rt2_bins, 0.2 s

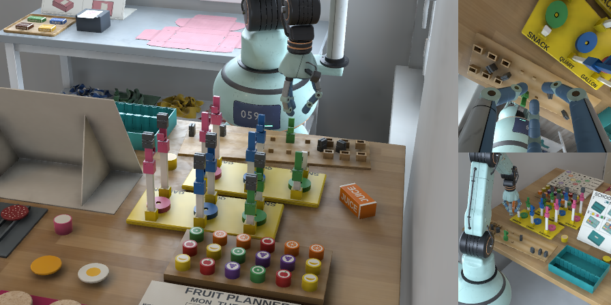R 383 155 152, 1 1 -100, 7 -100 -1, 28, tips 0 -22 146, 19 11 146, -19 11 147. Base. Camera 1990 338 862, -87 -19 -46, -22 98 1

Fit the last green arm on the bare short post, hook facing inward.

0 95 122 119 127 128 131 204 128 128 128 128 128 128 128 128 128 128 128 128
